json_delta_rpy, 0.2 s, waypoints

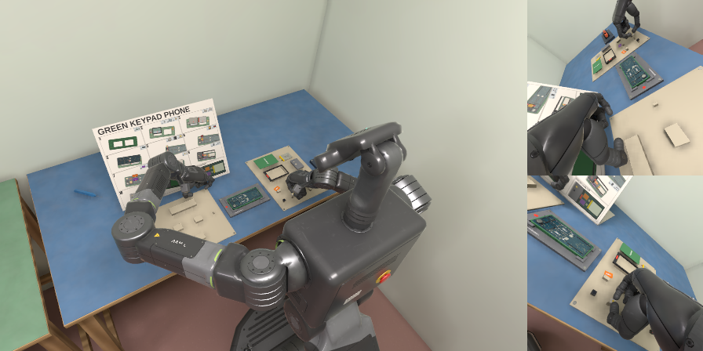R 366 -170 19, 0 2 -100, 100 1 0, 0, tips 17 36 106, 19 55 108, 6 43 67, -10 41 60, -21 40 55. L 532 144 32, 0 0 -100, -9 100 0, 29, tips 16 -16 107, 16 -78 108, 6 -44 74, -10 -40 66, -22 -39 60. Base. Camera -212 437 1015, 53 -41 -74, -54 -84 9

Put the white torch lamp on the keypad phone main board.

{"right": {"position": {"x": 8.5, "y": 20.7, "z": 6.1}, "thumb": {"thumb_x": 0.0, "thumb_y": 2.6, "thumb_z": -0.9}, "index": {"index_x": 0.4, "index_y": -1.6, "index_z": -1.3}, "middle": {"middle_x": -0.1, "middle_y": 0.0, "middle_z": -0.1}, "ring": {"ring_x": 0.3, "ring_y": -0.2, "ring_z": 0.0}, "little": {"little_x": 0.4, "little_y": 0.0, "little_z": 0.0}}, "left": {"position": {"x": 0.0, "y": -0.1, "z": 0.0}, "thumb": {"thumb_x": -0.2, "thumb_y": -0.7, "thumb_z": -0.2}, "index": {"index_x": -0.4, "index_y": 0.5, "index_z": -0.1}, "middle": {"middle_x": 0.0, "middle_y": 0.4, "middle_z": -0.2}, "ring": {"ring_x": 0.0, "ring_y": 0.0, "ring_z": 0.1}, "little": {"little_x": 0.3, "little_y": 0.4, "little_z": -0.3}}, "base": {"forward": 0.1, "left": -0.2, "turn_left": 0.0}}
